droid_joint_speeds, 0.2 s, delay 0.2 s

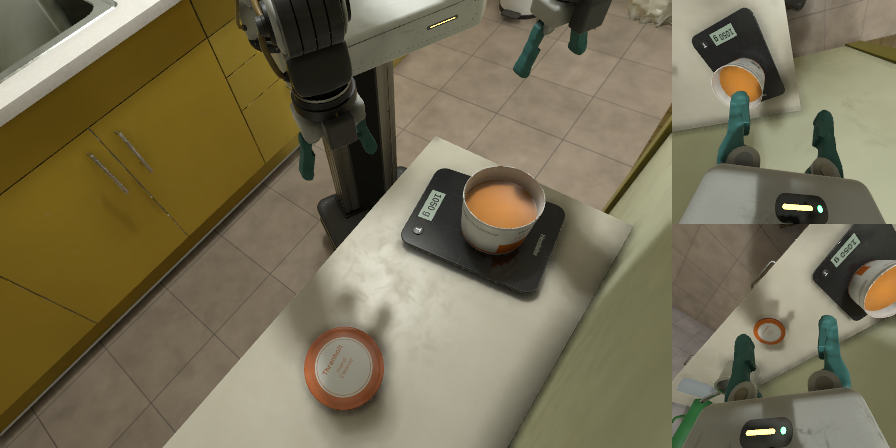R joints 3 7 -3 118 1 55 -6, 403 -212 280, 0 0 -100, 0 100 0, 72. L joints -10 5 1 121 0 54 11, 387 113 280, 0 0 -100, 0 100 0, 72. Torso joints 799. Camera 745 -293 674, -53 8 -84, 38 91 -15

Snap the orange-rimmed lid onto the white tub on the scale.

[0.05, 0.05, 0.06, 0.02, 0.00, -0.07, 0.01, 0.00, 0.00, 0.06, 0.00, 0.01, 0.00, -0.07, 0.00, 0.00, -0.092]
